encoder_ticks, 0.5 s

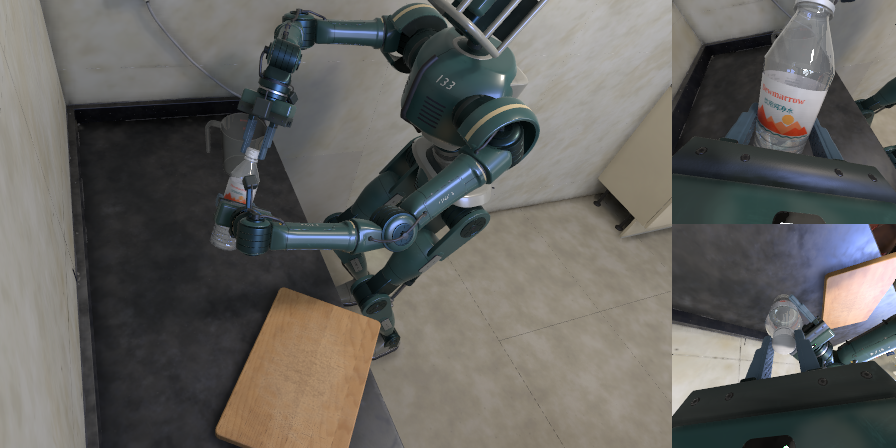R joints 86 14 -71 84 73 -74 18, 558 62 274, 37 43 -82, -76 65 0, 30. L joints 60 16 -26 44 -89 93 -102, 605 110 166, -6 -87 -49, -92 24 -30, 64. Torso joints 382. Camera 817 872 999, -37 -58 -73, -92 35 19
3024,2210,1235,3000,2882,1208,2255,30,2728,2233,1755,2548,1037,3110,883,64,382

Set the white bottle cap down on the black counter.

3065,2228,1176,3009,2922,1259,1546,0,2728,2233,1756,2548,1040,3112,879,54,382
